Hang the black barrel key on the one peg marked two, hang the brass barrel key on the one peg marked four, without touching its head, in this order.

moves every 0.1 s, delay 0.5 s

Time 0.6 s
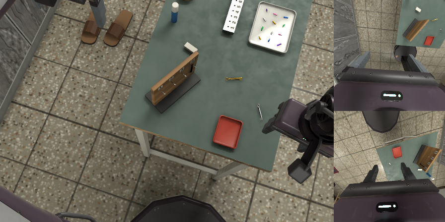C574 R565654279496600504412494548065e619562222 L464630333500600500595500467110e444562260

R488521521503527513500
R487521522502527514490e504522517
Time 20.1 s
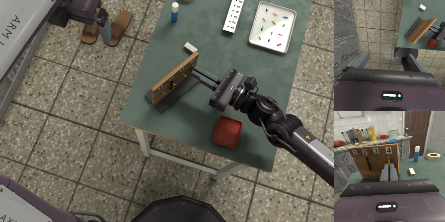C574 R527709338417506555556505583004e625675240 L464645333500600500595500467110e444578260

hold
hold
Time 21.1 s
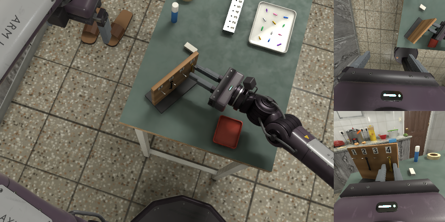C574 R527710339417506556556505583020e625675240 L464645333500600500595500467110e444578260

R521492481
R520493481
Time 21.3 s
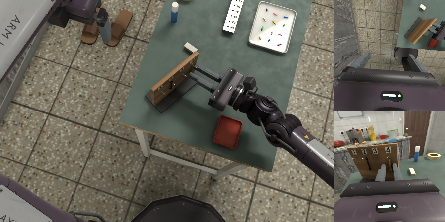C574 R527710339417506556556505583020e625675240 L464645333500600500595500467110e444578260

R517494484
R512495488
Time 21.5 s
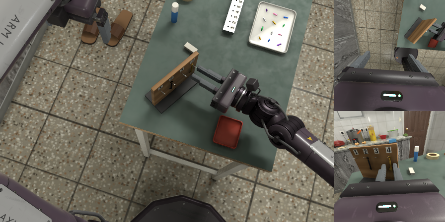C574 R530709337417506556556505583020e627674238 L464645333500600499595500467110e444578260

R507497493
hold
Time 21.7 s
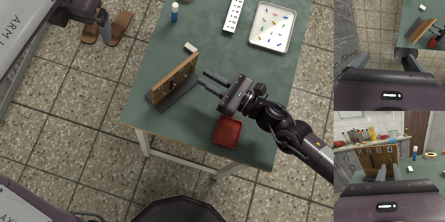C574 R534708333417506556556505583020e632673235 L464645333500600499595500467110e444578260

hold
hold
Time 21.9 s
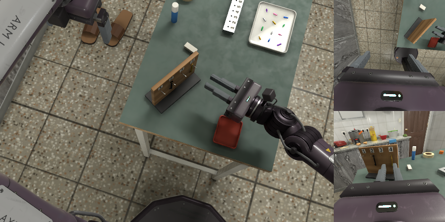C574 R538706329417506556556505583020e636671231 L464645333500600500595500467110e444578260

hold
hold
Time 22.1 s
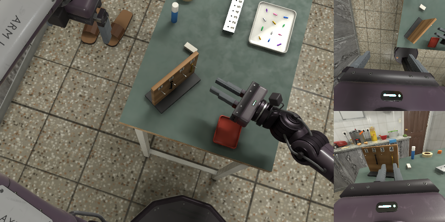C574 R541705326417506556556505583020e639670228 L464645333500600500595500467110e444578260

hold
hold
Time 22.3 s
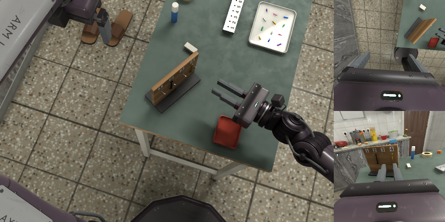C574 R542705326417506556556505583020e639670228 L464645333500600500595500467110e444578260

hold
hold
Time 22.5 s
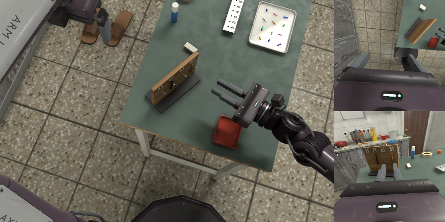C574 R542705326417506556556505583020e639670228 L464645333500600499595500467110e444578260

hold
hold
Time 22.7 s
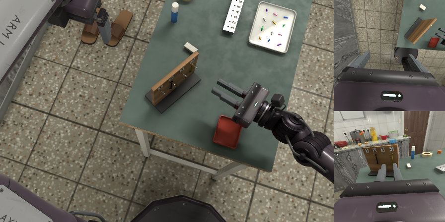C574 R542705326417506556556505583020e639670228 L464645333500600500595500467110e444578260

hold
hold
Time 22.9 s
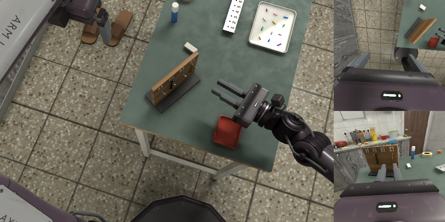C574 R542705326417506556556505583020e639670228 L464645333500600500595500467110e444578260

done
